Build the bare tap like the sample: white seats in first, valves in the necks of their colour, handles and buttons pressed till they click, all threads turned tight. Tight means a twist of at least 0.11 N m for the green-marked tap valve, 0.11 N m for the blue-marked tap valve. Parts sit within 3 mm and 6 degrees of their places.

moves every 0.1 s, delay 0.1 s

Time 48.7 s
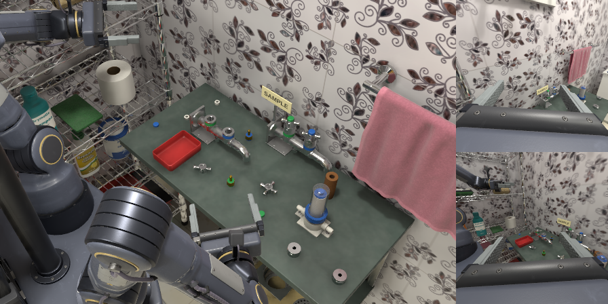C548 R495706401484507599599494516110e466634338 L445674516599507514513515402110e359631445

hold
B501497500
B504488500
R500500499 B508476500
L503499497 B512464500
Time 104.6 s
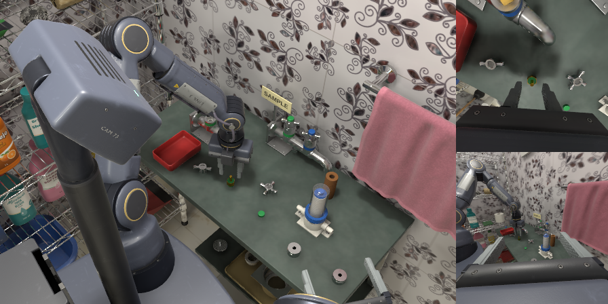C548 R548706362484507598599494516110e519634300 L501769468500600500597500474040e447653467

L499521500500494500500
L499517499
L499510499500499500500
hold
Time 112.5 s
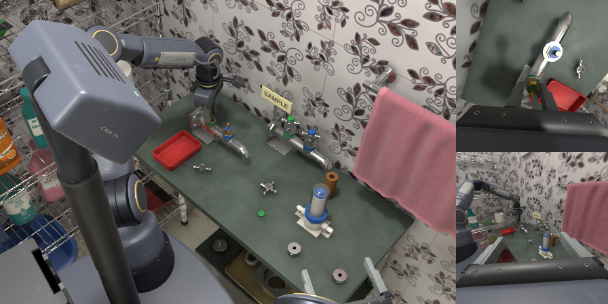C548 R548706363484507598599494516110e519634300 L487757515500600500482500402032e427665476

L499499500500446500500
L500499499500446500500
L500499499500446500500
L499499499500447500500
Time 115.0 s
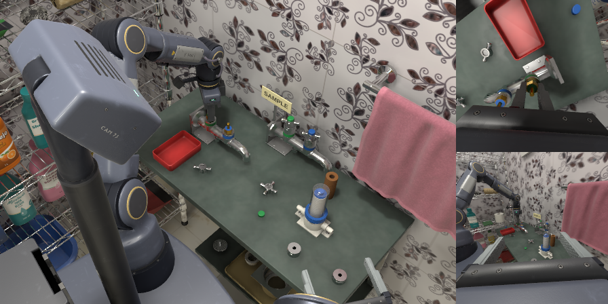C548 R548706362484507598599494516110e519634300 L487757515500600500481500598021e442654468

hold
L499500500500512500500
L499500500500533500500
L499500500500547500500
L499500500500553500500
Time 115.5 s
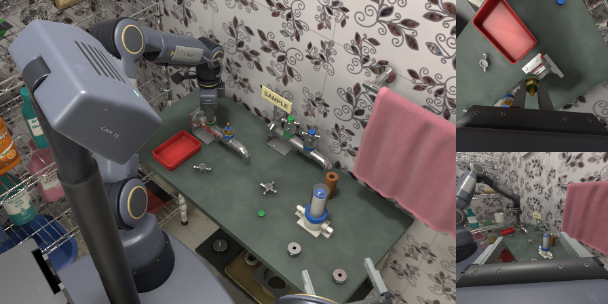C548 R548706362484507598599494516110e519634300 L487757515500600499522501598021e440655469

L499500500501553500500
L499500500501552500500
L499500500500552500500
L499500500500554500500
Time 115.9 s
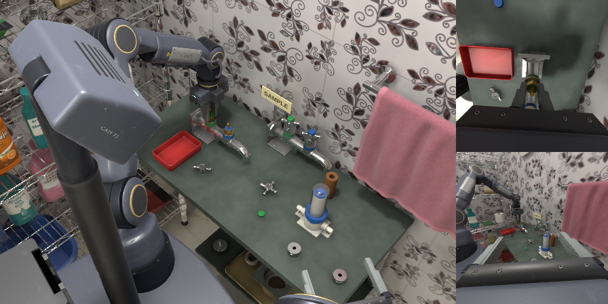C548 R548706362484507598599494516110e519634300 L487757515500600500579501561021e437657471

L499500500500554500500
L499499500500552500500
L500499501500553500500
L500499501501553499500
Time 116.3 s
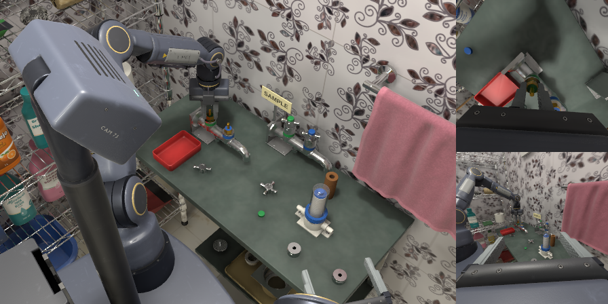C548 R548706363484507598599494516110e519634300 L487757515499600500599501487021e433660473

L500499501501553499500
L500499500500552500500
L500499500500552500500
L500499500500553499500
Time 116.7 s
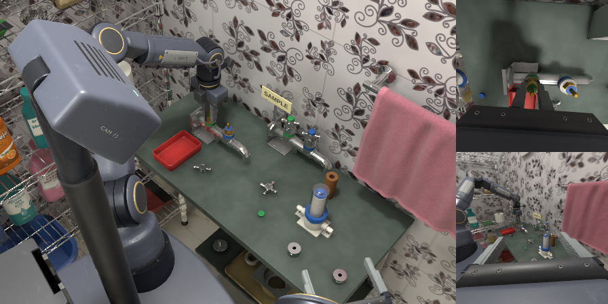C548 R548706363484507598599494516110e519634300 L487757515499600500552500415021e429663475

L500499500500553499500
L500499500500552499500
L500499500500553500500e490512506
L500499500501552500500
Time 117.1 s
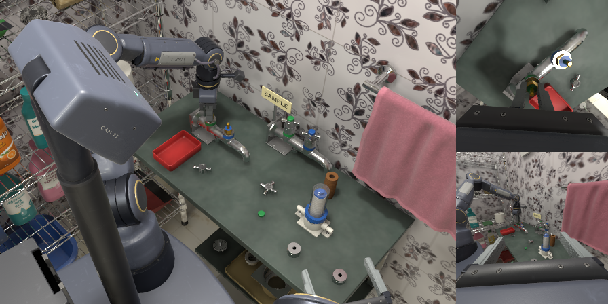C548 R548706363484507598599494516110e519634300 L487757515500600500486500401021e426666477

L500499500500554499500
L500499500500552499500
L500499500500552500500
L500499500500552500500
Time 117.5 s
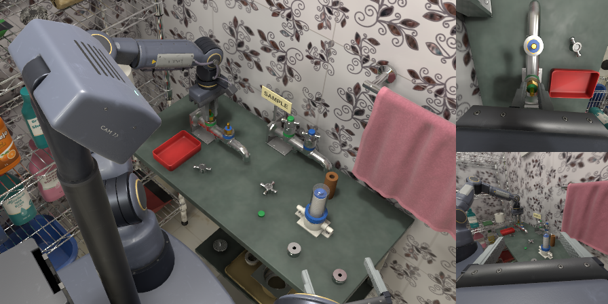C548 R548706363484507598599494516110e519634300 L487757515500600500414500450021e422672479

L500499500500552499500
L500499500501553499500
L500499500501540500500
L500499500500521500500
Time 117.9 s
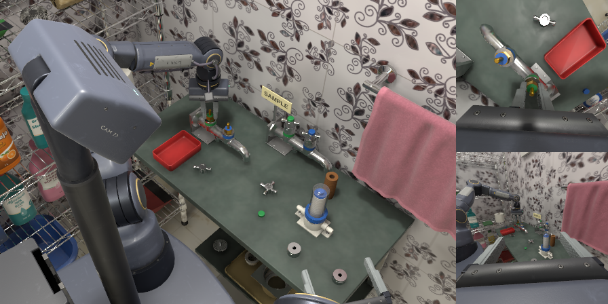C548 R548706363484507598599494516110e519634300 L487757515500600500401500513021e420675481

hold
hold
hold
L499499500501499500511
hold
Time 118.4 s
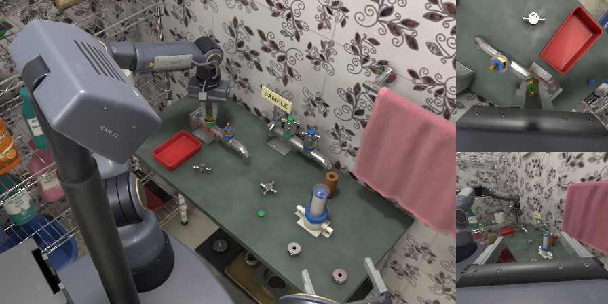C548 R548706363484507598599494516110e519634300 L487757515500600499403500524021e420676481

hold
hold
hold
L500499498
L500499498500489500500
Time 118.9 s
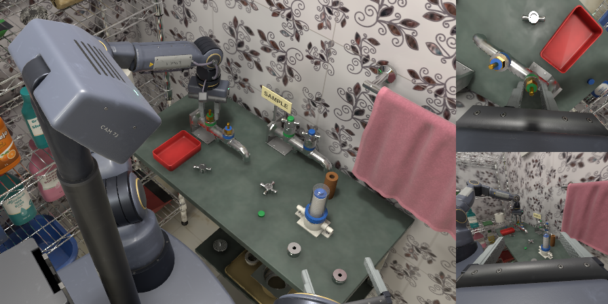C548 R548706363484507598599494516110e519634300 L487757515500600500403500523032e420676481

L500499499500469500500
L500499499500454500500
L500499499500450500500
L499499499500450500500
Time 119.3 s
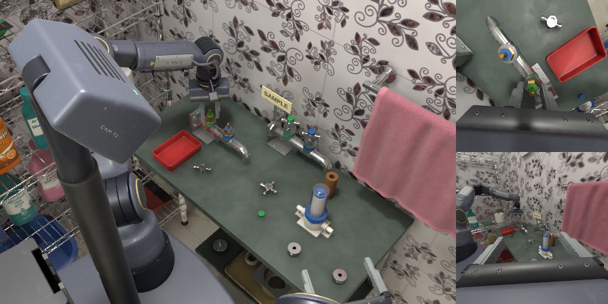C548 R548706363484507598599494516110e519634300 L487757515500600500401500483032e421674480

L499499499500450500500
L500499499500450500500
L500499500500449500500
L500499499500448500500
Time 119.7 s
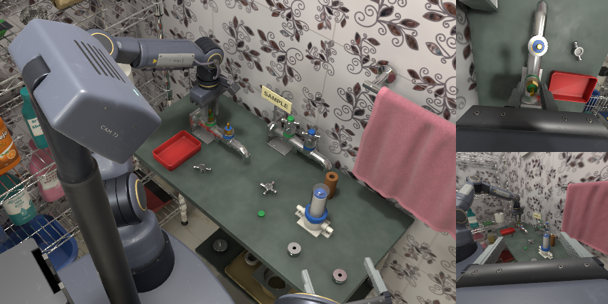C548 R548706363484507598599494516110e519634300 L487757515500600500439500421032e424669478

L499499499501449500500e504493496
L499499499501449500500
L499499499500449500500
L500499500500450500500
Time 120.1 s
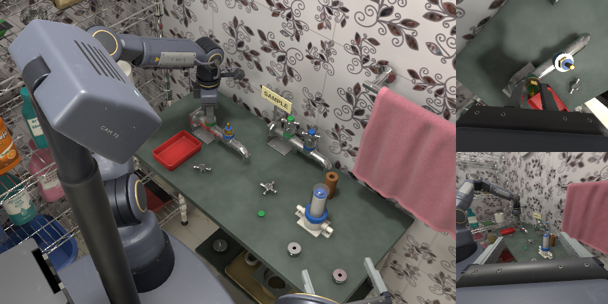C548 R548706363484507598599494516110e519634300 L487757515500600500521500402032e427665476

L500499500500450500500
L500499499500449500500
L499499499501449500500
L499499499501450500500
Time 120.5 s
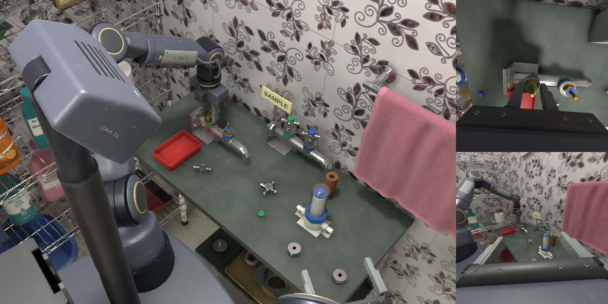C548 R548706363484507598599494516110e519634300 L487757515500600500583500444032e431662474

L500499499500449500500
L499499499500449500500
L499499500500450500500
L499499499500449500500
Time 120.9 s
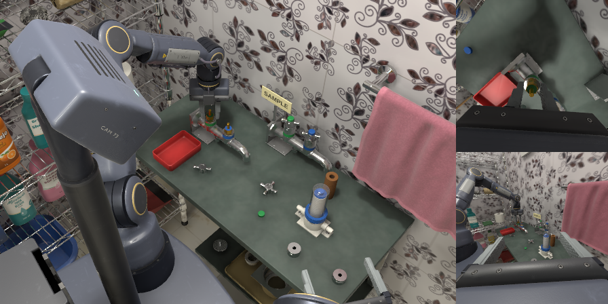C548 R548706363484507598599494516110e519634300 L487757515499600500600501507032e434659473

L500499499500449500500
L500499499500461500500
L499499499500482500500
L499499499500495500500
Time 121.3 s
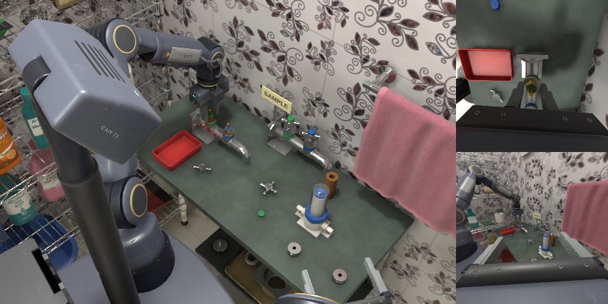C548 R548706363484507598599494516110e519634300 L487757515500600500572501569032e437657471

hold
hold
L500500500500501500486
hold
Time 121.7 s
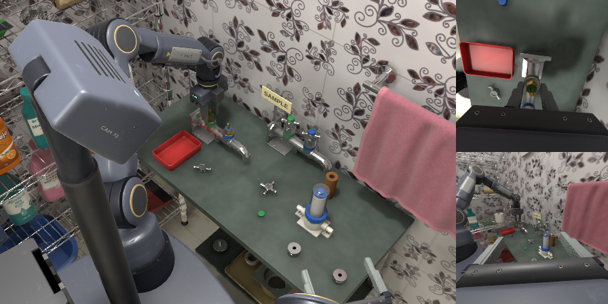C548 R548706363484507598599494516110e519634300 L487757515500600499569501573032e437657471

L499499499
hold
hold
hold
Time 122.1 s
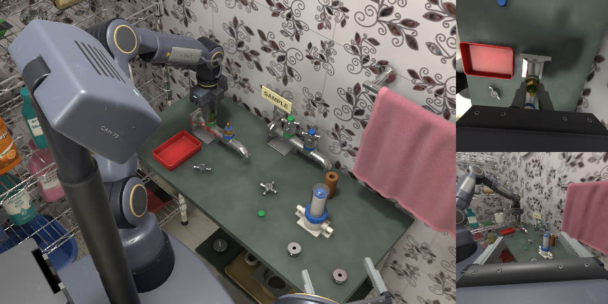C548 R548706363484507598599494516110e519634300 L487757515500600499569501572021e437657471

L500499500501511500500
L500499500501532500500
L500499500500547500500
L500499500500550499500
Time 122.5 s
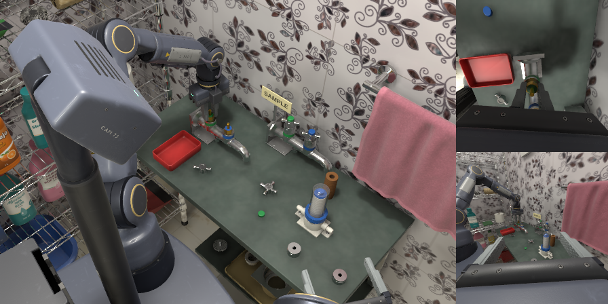C548 R548706363484507598599494516110e519634300 L487757515499600500588501548021e436657471

L500499500500552499500
L500499499500552500500
L500499499500552500500
L499499499500552500500
